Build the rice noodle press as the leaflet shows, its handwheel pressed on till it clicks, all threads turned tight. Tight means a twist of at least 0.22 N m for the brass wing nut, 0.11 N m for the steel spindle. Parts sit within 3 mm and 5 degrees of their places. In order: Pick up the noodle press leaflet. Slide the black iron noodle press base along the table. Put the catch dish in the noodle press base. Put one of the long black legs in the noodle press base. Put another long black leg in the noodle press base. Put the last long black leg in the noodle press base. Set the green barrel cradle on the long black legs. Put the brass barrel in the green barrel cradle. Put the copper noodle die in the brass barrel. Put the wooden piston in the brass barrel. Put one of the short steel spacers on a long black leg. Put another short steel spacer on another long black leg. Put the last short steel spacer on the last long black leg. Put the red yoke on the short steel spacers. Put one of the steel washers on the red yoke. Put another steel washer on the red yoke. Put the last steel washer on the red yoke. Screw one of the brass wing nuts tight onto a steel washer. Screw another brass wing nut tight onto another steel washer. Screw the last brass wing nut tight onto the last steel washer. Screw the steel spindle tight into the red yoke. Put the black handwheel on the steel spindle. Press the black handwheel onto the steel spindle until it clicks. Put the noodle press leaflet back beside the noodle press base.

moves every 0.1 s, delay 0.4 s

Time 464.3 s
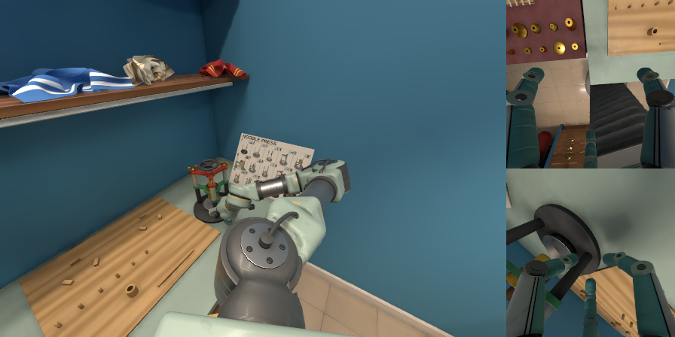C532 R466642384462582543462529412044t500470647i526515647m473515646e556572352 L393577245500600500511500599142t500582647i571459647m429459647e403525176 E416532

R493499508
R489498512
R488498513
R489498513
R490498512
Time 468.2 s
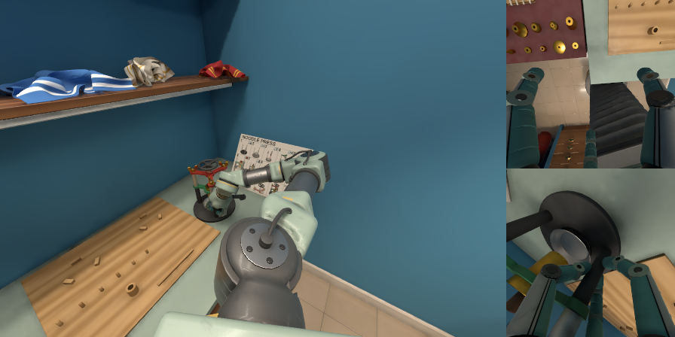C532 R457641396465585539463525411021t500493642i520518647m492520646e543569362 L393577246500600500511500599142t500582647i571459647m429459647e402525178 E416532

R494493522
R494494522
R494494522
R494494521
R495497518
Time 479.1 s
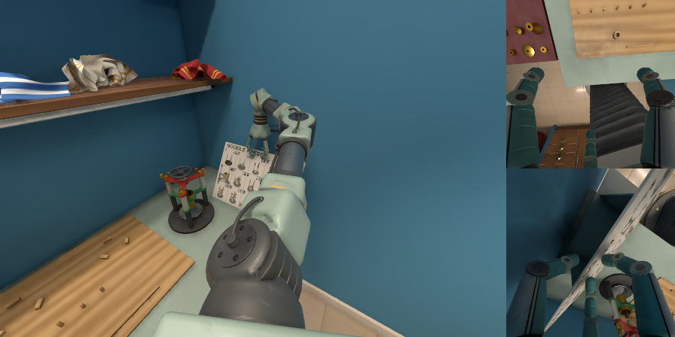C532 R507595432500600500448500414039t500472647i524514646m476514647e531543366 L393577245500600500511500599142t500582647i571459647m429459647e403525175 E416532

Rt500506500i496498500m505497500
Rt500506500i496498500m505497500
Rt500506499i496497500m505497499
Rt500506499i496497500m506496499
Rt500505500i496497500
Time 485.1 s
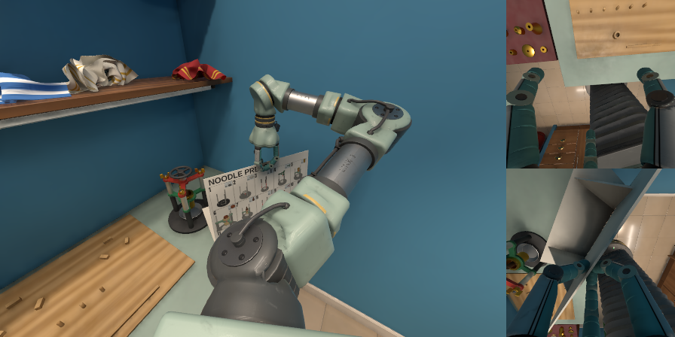C532 R508579379500600500551500414001t500491646i507505644m495505644e565531340 L393577245500600500511500599142t500582647i571459647m429459647e403525175 E416532

R489497505500476501500
R487497507500476500500e487498512
R486499508500478500500e486498513
R489502507501484500500e488502512
R493506505501491500500
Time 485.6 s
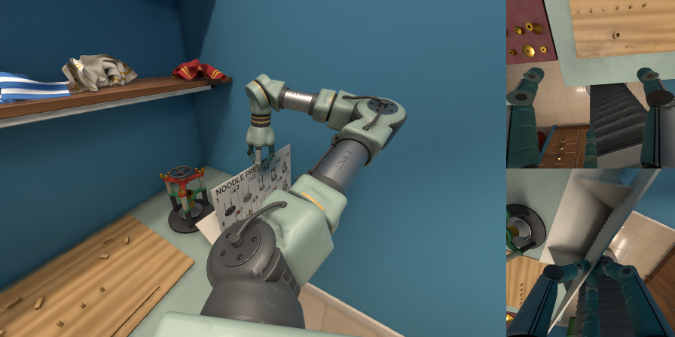C532 R505579380500600500578500438001t500491646i507505644m495505644e563529341 L393577245500600500511500599142t500582647i571459647m429459647e403525175 E416532

R498510501
R500511499500499501500
R500511499
R498509499
R494506501
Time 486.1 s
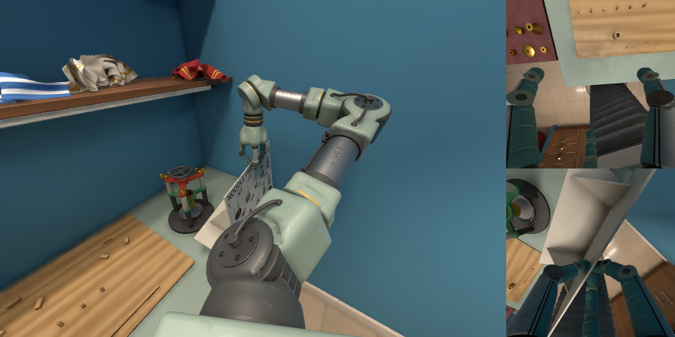C532 R499580383500600500592500462001t500491646i507505644m495505644e559529345 L393577245500600500511500599142t500582647i571459647m429459647e403525175 E416532

R490503503t500508495i493495495m507494494
R485502505t500503498i497498498m503498498
R482502506t500499500i501500500m499500500
R479503507t500498500i502501500m498501500
R477504508t500497500i503502500m497502500
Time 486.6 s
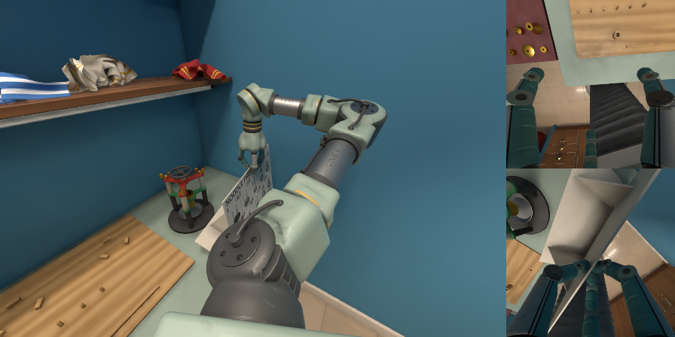C532 R498585384500600500593500463001t500491646i507505644m495505644e558532347 L393577245500600500511500599142t500582647i571459647m429459647e403525175 E416532

R476506509t500497500i503502500m497502500
R476507509t500489500i509505502m490505502e476509519
R476508509t500489500i509504502m490504502e476510518
R477509509t500490499m491503502e476510517
R477510508t500495499i504501501e475509516
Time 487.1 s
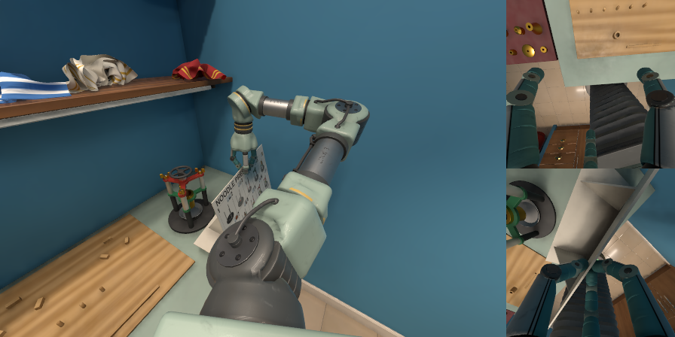C532 R490587387500600500593500463006t500487646i509506644m493506644e552533352 L393577245500600500511500599142t500582647i571459647m429459647e403525175 E416532

R479510507e477508514
R483508505t500501499e480508512
R488505504t500502500i501501500
R494502502t500504500
Rt500504501
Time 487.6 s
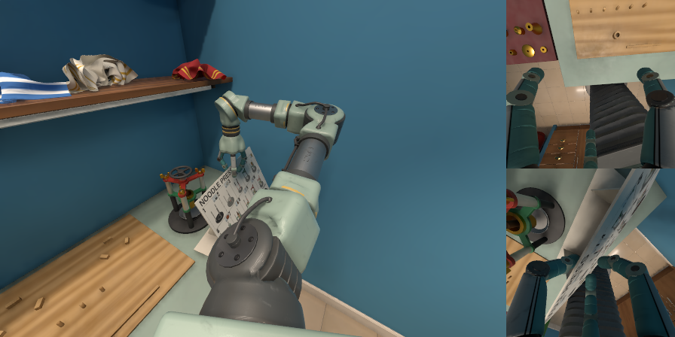C532 R480592391500600500593500463031t500472646i518511646m482511646e543536359 L393577245500600500511500599142t500582647i571459647m429459647e403525175 E416532

hold
hold
hold
R501486498
R501473498t500496500i504502500m496503500
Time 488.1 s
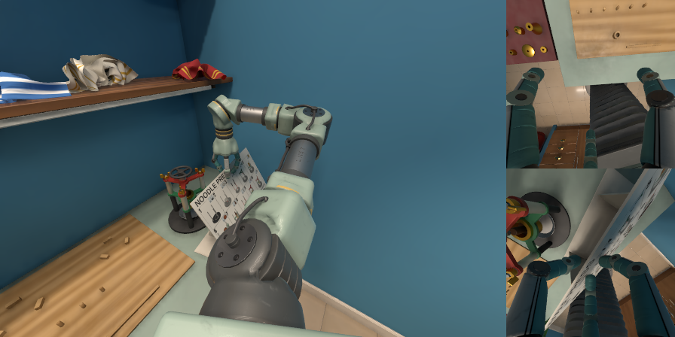C532 R474595393500600500593500463031t500475646i520511646m481511647e538538362 L393577245500600500511500599142t500582647i571459647m429459647e403525175 E416532

R503457498t500488500i511506500m488507500
R506449496t500480500i518510500m482510500
R514448492t500476500i522512500m478512500e503475491
R523453487t500474500i523513500m477513500e512476486
R536466482t500474500i524514500m476514500e526483480
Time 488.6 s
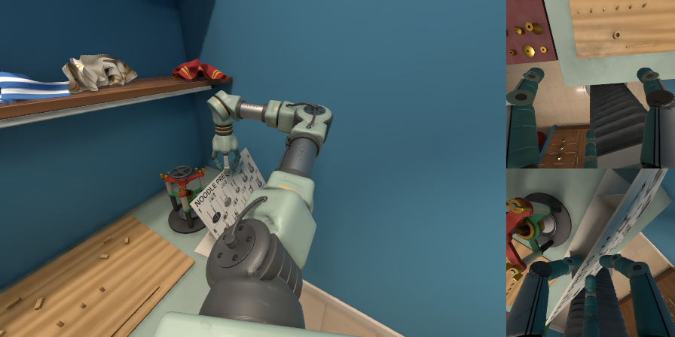C532 R474591393500600500593500463031t500476647i520512646m480512647e538537361 L393577245500600500511500599142t500582647i571459647m429459647e403525175 E416532

R546481477t500474500i524514500m476514500e536490475
R555498473t500481500i520512499m480512499e547500469
R559510470i512507499e550507466
R556516472t500494499e547512466
R548517475e539513470
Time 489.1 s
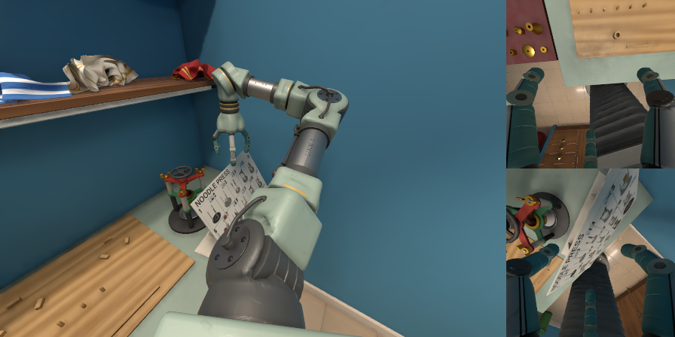C532 R483572389500600500593500463111t500435647i555531647m445531648e542527356 L393577245500600500511500599142t500582647i571459647m429459647e403525175 E416532

R536515481
R526511486
R515506492
hold
hold
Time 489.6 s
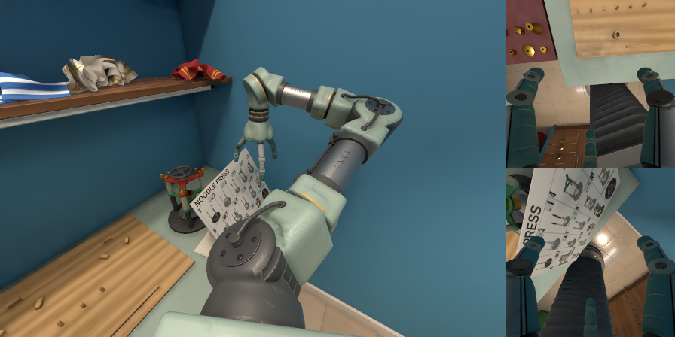C532 R504576379499600500593501463142t500418647i571541646m429541646e562530342 L393577245500600500511500599142t500582647i571459647m429459647e403525176 E416532

hold
hold
hold
hold
hold
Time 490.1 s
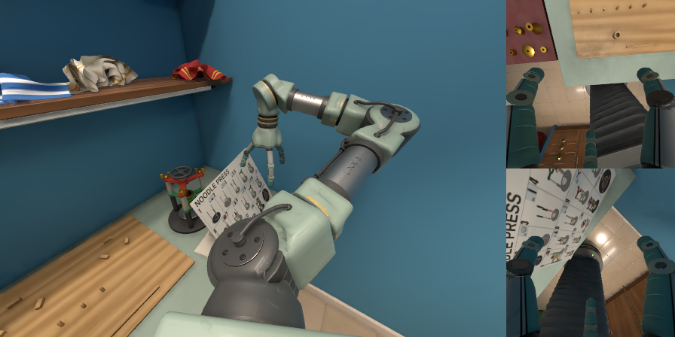C532 R509579376499600500593500463142t500418646i571541646m429541646e568532337 L393577245500600500511500599142t500582647i571459647m429459647e403525176 E416532

hold
hold
hold
hold
hold
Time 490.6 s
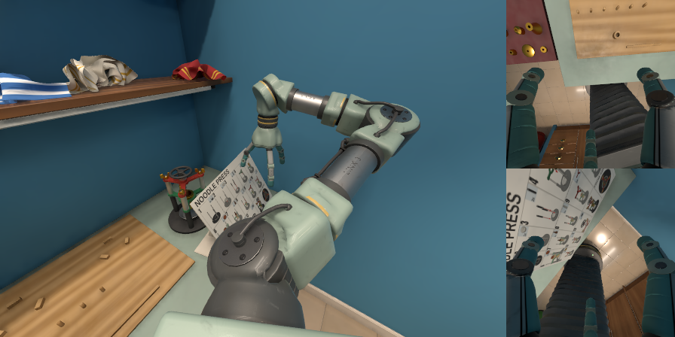C532 R509579376500600500593500463142t500418646i571541646m429541646e568532337 L393577245500600500511500599142t500582647i571459647m429459647e403525176 E416532

hold
hold
hold
hold
hold
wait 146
done
